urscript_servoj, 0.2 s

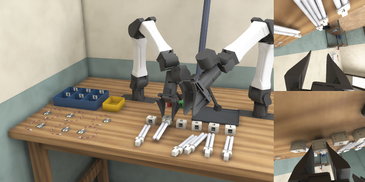R joints 55 3 125 31 117 48, 285 -61 31, 56 1 -83, -3 100 -1, 39. L joints 38 -5 127 -2 99 -16, 417 68 135, 77 -41 -49, 59 74 31, 50. Camera 1420 314 623, -85 -39 -36, -40 91 -4
servoj([0.9612, 0.0488, 2.1830, 0.5325, 2.0400, 0.8375]) # right
rq_move(121) # right
servoj([0.6652, -0.0943, 2.2144, -0.0330, 1.7225, -0.2784]) # left
rq_move(86) # left

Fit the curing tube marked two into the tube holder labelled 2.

servoj([0.9613, 0.0634, 2.2092, 0.4913, 2.0403, 0.8375]) # right
rq_move(155) # right
servoj([0.6579, 0.0000, 2.0991, 0.0726, 1.7565, -0.1695]) # left
rq_move(88) # left
